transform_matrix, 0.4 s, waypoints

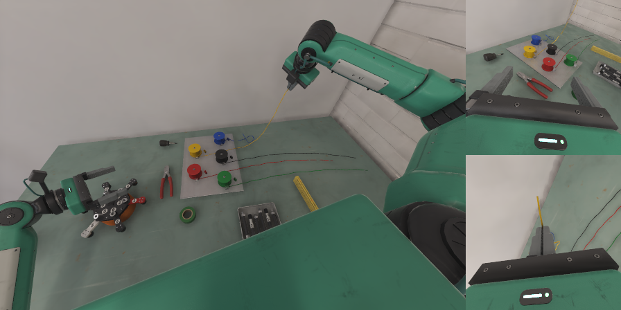R 619 -450 343, 49 -24 -84, -83 -42 -37, 1. L 510 248 189, 39 -87 -30, -91 -41 1, 110. Base. Head -20 50. Camera 126 -27 643, 60 -22 -77, -34 -94 0
right matrix: 0.268 -0.827 0.495 0.619 -0.874 -0.425 -0.237 -0.450 0.406 -0.369 -0.836 0.343; gripper: 0.001
left matrix: 0.134 -0.911 0.389 0.510 -0.269 -0.411 -0.871 0.248 0.954 0.012 -0.300 0.189; gripper: 0.110
base: 0.000 0.000 0.000
head: -0.345 0.874

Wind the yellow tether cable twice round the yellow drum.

right matrix: 0.322 -0.770 0.550 0.635 -0.881 -0.456 -0.123 -0.383 0.346 -0.446 -0.826 0.453; gripper: 0.000
head: -0.343 0.875
